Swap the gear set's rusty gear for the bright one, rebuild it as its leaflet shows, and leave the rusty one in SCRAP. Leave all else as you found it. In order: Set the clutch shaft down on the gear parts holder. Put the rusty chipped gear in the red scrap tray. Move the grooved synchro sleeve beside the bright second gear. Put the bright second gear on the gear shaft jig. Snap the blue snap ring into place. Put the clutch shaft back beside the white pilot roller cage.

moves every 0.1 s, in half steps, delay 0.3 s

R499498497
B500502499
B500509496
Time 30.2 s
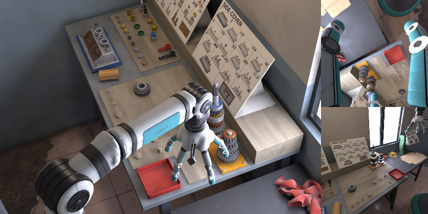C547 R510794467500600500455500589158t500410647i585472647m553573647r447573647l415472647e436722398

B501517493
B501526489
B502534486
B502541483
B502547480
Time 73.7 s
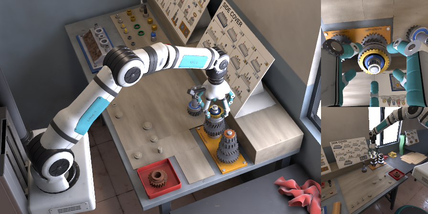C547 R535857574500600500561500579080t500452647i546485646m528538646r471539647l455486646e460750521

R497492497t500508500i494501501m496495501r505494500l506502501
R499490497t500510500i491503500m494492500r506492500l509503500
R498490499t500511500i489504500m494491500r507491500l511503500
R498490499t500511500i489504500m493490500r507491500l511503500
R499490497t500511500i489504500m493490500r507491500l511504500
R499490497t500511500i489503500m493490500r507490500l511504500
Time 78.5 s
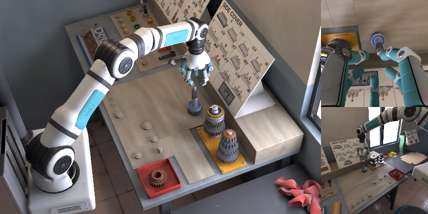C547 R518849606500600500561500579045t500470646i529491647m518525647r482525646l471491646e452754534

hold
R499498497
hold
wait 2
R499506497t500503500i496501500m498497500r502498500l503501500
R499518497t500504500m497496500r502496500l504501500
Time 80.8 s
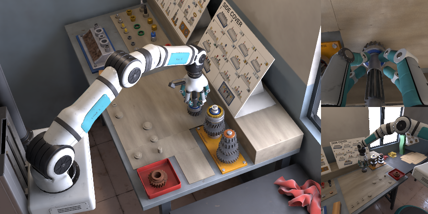C547 R517882608500600500561500579036t500474647i524492646m515521646r485521646l475492647e456772541

Rt500505500i496501500
Rt500505500i496501500m497496500r503496500l505502500
Rt500505500i496501500m497496500r503496500l505502500
Rt500505500i496502500m497496500r503496500l505502500
Rt500500499i495502500m497496500r503496500l505502500
Rt500506496i494502496m496494496r504494496l507502496
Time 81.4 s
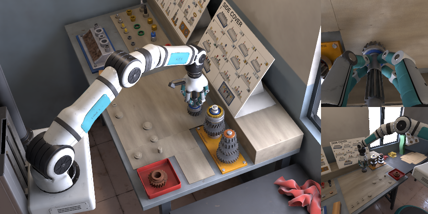C547 R517882608500600500561500579025t500480647i520493646m512517647r488517647l481494647e456772541

Rt500516491i481506488m488483487r512484488l520506487
Rt500524485i471510477m482474477r518475477l530510476
Rt500525484i468510476m480473475r519474475l532511474
R499492497i469510476r519474476l531510475
R499486497
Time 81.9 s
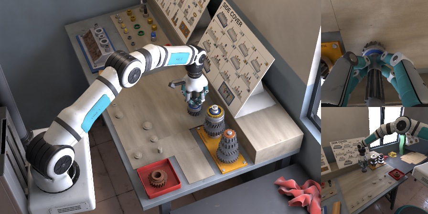C547 R518882608500600500561500579019t500483646i517494646m510515646r490514646l484495646e456772541

R499478497
R499458497
R499436497
R500410496
R501394492
R505388483
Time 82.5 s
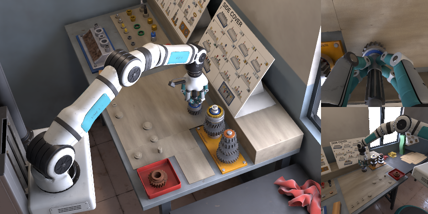C547 R518879608500600500561500579018t500483646i517494646m510515646r490514646l484495646e456769541

R510390472m482472476
R517398460
R525408446
R533422433
R538436421
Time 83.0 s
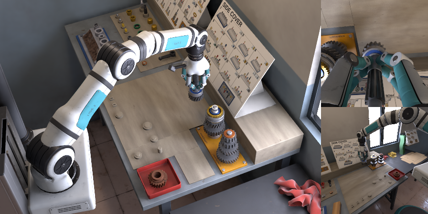C547 R519854605500600500561500579018t500483646i517494646m510514646r490514646l484495646e452755535

R540450417
R536460420
R531472433
R525486446
R516496461
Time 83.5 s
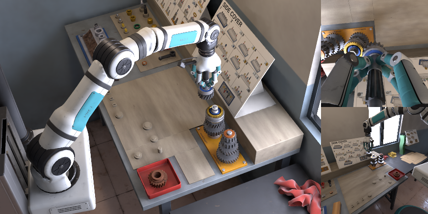C547 R529836587500600500561500579018t500483646i517494646m510514646r490514646l484495646e453744523

R507502479
R501502492
R500498496
hold
R497490497
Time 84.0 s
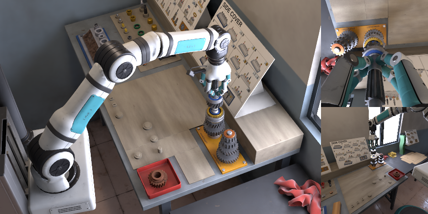C547 R535834574500600500561500579018t500483646i517494646m510514646r490514646l484495646e454742518

hold
hold
R498496499
R498502499
R498506499
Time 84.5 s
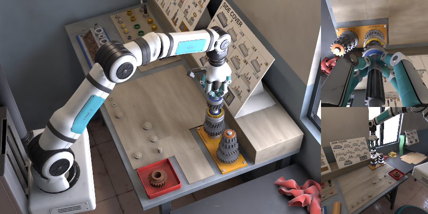C547 R535835574500600500561500579018t500483646i517494646m510514646r490514646l484495646e455742518

R497506497m482472475l531509476
R497508497
R497508497
R495508496
R495506496
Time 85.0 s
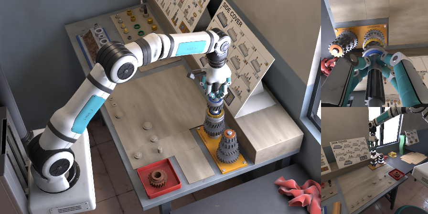C547 R535838574500600500561500579018t500483646i517494646m510514646r490514646l484495646e455743518

R497506497
R497504497
hold
R497492497
hold
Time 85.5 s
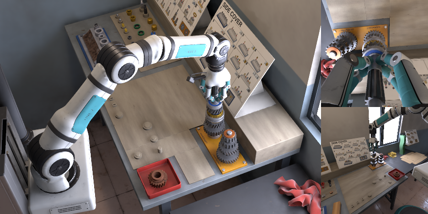C547 R535842574500600500561500579018t500483646i517494646m510514646r490514646l484495646e456744519

hold
R497496497t500512493i483506490m490484489r510486490l517505490
R497494497t500499500i499500500m500499500r500499500l501500500
R499490497i501500500m500501500r500501500l499500500
R499488497
